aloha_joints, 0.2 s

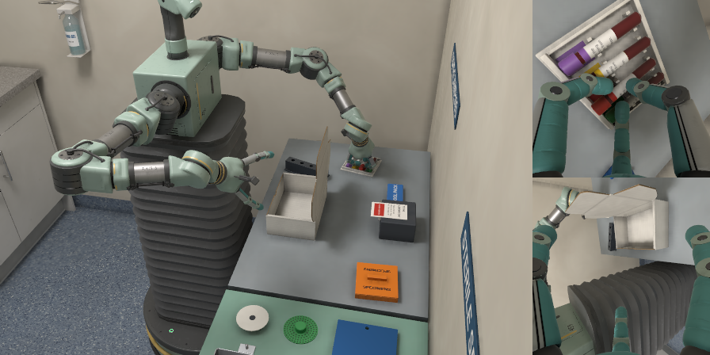R joints 64 104 -67 129 -56 54 -54, 337 -310 340, 35 74 -57, -54 -34 -77, 142, tips 0 -82 147, 71 41 147, -71 41 147. L joints 83 21 -125 66 -127 82 111, 593 291 29, 9 43 -90, 17 88 44, 20, tips 0 15 147, 18 -9 141, -17 -8 140. Torso joints 438. Base. Camera 710 -1453 1191, -23 78 -58, 97 25 -4
[1.450, 0.373, -2.176, 1.159, -2.222, 1.434, 1.930, 0.14, 0.000, 0.015, 0.147, 0.018, -0.009, 0.141, -0.017, -0.008, 0.140, 1.124, 1.812, -1.167, 2.247, -0.976, 0.951, -0.938, 1.00, 0.000, -0.082, 0.147, 0.071, 0.041, 0.147, -0.071, 0.041, 0.147, 0.438, 0.000, 0.000, 0.000]

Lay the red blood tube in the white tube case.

[1.443, 0.372, -2.174, 1.154, -2.218, 1.428, 1.926, 0.15, 0.000, 0.016, 0.145, 0.019, -0.008, 0.142, -0.019, -0.009, 0.142, 1.124, 1.811, -1.165, 2.246, -0.978, 0.952, -0.936, 1.00, 0.000, -0.082, 0.147, 0.071, 0.041, 0.147, -0.071, 0.041, 0.147, 0.438, 0.000, 0.000, 0.000]
